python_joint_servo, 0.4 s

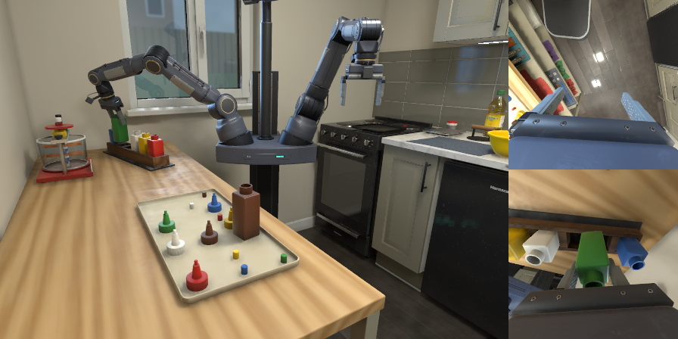R joints 58 36 -59 61 19 83 107, 14 -708 175, -26 17 -95, -53 -85 0, 52. L joints 0 10 -1 86 -20 83 1, 431 308 305, 0 0 -100, 0 100 0, 110. Torso joints 581. Base. Camera 1509 -52 395, -96 0 -29, 0 100 0
right.servo_j([1.014, 0.628, -1.034, 1.067, 0.330, 1.454, 1.869])
right.gripper.move(0.052)
left.servo_j([0.007, 0.178, -0.013, 1.508, -0.349, 1.457, 0.021])
left.gripper.move(0.110)
torso.move(0.581)
base.move(0.000, 0.000, 0.000)

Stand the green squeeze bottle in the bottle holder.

right.servo_j([1.172, 0.691, -1.019, 0.968, 0.418, 1.520, 1.951])
right.gripper.move(0.047)
left.servo_j([0.006, 0.179, -0.013, 1.508, -0.350, 1.456, 0.022])
